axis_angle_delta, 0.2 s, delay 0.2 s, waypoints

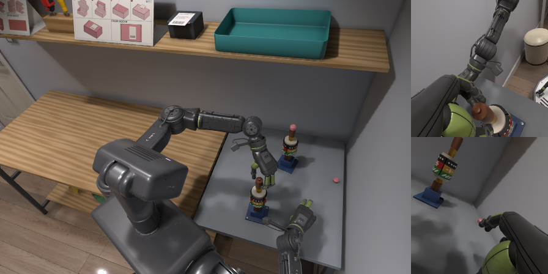R 531 -179 830, 49 17 -86, 87 1 49, 96, tips 15 -12 123, 24 106 124, 6 106 125, -10 40 66, -21 39 59. L 452 -24 1011, -14 11 -98, 14 99 9, 36, tips 16 -21 125, 24 -73 126, 6 -71 125, -10 -40 59, -22 -40 54. Base. Camera -50 -356 1889, 44 54 -72, 69 -71 -11

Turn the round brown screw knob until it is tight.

right position: 0.0 -0.1 0.1; rotation: 0.94 0.11 0.33 0.6; thumb: 0.0 0.0 -0.1; index: 0.0 0.0 0.0; middle: 0.0 0.0 0.0; ring: 0.0 0.0 -0.1; little: 0.0 0.0 0.0
left position: -0.1 0.0 0.2; rotation: 0.09 -0.09 0.99 22.7; gripper: 3.5; thumb: 0.0 0.1 0.0; index: 0.0 0.1 0.0; middle: 0.0 -0.1 0.0; ring: 0.0 0.0 0.6; little: 0.0 0.0 0.1
base: 0.0 0.0 0.0
